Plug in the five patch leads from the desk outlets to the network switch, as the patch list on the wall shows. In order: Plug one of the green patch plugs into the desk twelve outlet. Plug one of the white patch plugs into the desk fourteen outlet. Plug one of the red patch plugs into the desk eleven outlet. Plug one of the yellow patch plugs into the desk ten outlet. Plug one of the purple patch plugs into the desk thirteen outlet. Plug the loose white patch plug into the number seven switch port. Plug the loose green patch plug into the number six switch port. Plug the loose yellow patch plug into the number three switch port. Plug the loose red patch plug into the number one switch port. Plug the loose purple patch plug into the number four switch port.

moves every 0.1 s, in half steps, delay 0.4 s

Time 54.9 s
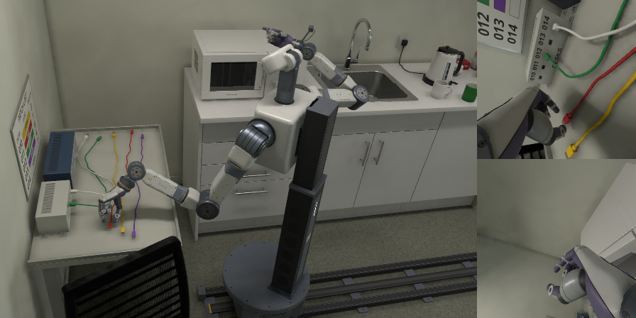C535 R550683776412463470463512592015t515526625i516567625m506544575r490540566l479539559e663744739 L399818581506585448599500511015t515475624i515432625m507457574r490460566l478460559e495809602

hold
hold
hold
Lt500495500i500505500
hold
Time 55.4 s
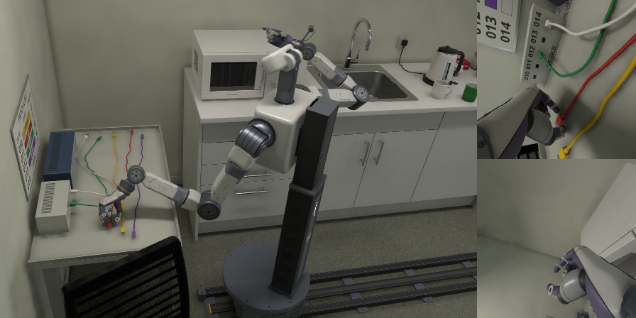C535 R550683776412463470463512592015t515526625i516567625m506544575r490540566l479539559e663744739 L399823581506585447599500511015t515475624i515432625m507457574r490460566l478460559e496809602

Lt500495500i500505500
Lt500496500i500505500
Lt500496500i500505500
Lt500496500i501505500
Lt500496500i501506500
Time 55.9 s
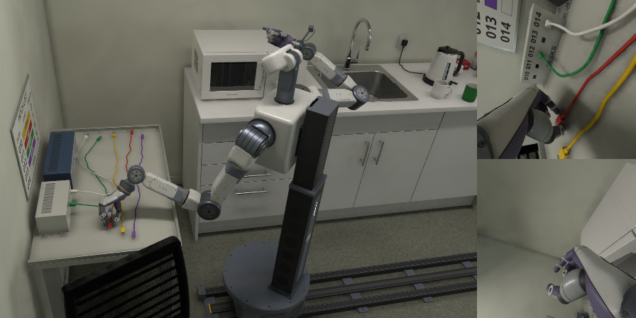C535 R550683776412463470463512592015t515526625i516567625m506544575r490540566l479539559e663744739 L399823581506585447599500511009t515471624i515436626m507457574r490460566l478460559e496810602

Lt500496498i501506498
Lt501487495i502514494m500500498r500500498l501500498
Lt503478491i504521490m500500497r500500497
Lt503476491i504522490m500500497l501500497
Lm500500497r500500497
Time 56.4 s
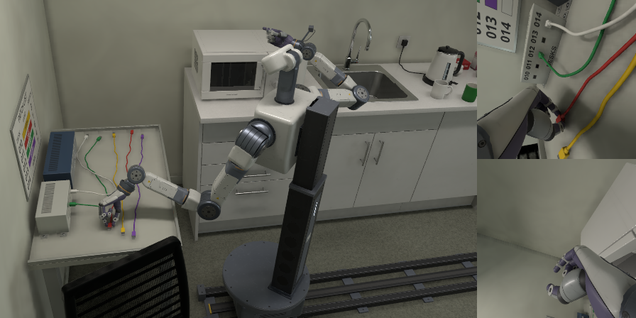C535 R550683776412463470463512592015t515526625i516567625m506544575r490540566l479539559e663744739 L399822581506585447599500511003t515467625i516441626m507457574r490460566l478460559e496810602

L500494503500502500500m500500497r500500497l500500498
L500474503500506500500t505478491m500500497l500500498
L500456506500516500500t506478491m500500497r500500497l500500498
L501448507500528500500
L503450508501538499500m500500497r500499497l500499498
